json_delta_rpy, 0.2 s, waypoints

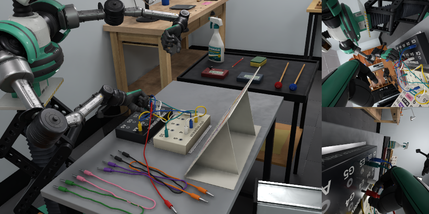R 451 3 881, 80 -10 -59, 12 99 0, 6, tips 14 32 125, 16 60 126, 7 46 63, -10 43 56, -22 42 50. L 562 202 1074, 26 -86 -43, 95 30 -1, 8, tips 15 -30 124, 15 -63 125, 6 -43 74, -10 -40 66, -22 -39 59. Base. Camera 580 -1249 1550, -6 89 -46, 100 3 -7

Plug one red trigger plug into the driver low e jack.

{"right": {"position": {"x": 1.5, "y": -0.9, "z": 0.7}, "rotation": {"roll": 0.0, "pitch": 1.2, "yaw": 0.0}, "grip": 0.09, "thumb": {"thumb_x": -0.1, "thumb_y": -1.6, "thumb_z": 0.0}, "index": {"index_x": -0.6, "index_y": 1.8, "index_z": 0.0}, "middle": {"middle_x": -0.1, "middle_y": -0.4, "middle_z": 0.2}, "ring": {"ring_x": -0.1, "ring_y": 0.2, "ring_z": -0.1}, "little": {"little_x": 0.5, "little_y": -0.4, "little_z": 0.4}}, "left": {"position": {"x": 0.1, "y": 0.1, "z": -0.1}, "thumb": {"thumb_x": -0.3, "thumb_y": 0.5, "thumb_z": 0.5}, "index": {"index_x": 0.0, "index_y": 0.2, "index_z": 0.5}, "middle": {"middle_x": -0.1, "middle_y": -0.1, "middle_z": -0.1}, "ring": {"ring_x": -0.1, "ring_y": 0.1, "ring_z": -0.6}, "little": {"little_x": 0.5, "little_y": -0.8, "little_z": -0.6}}, "base": {"forward": -0.1, "left": -0.2, "turn_left": 0.0}}
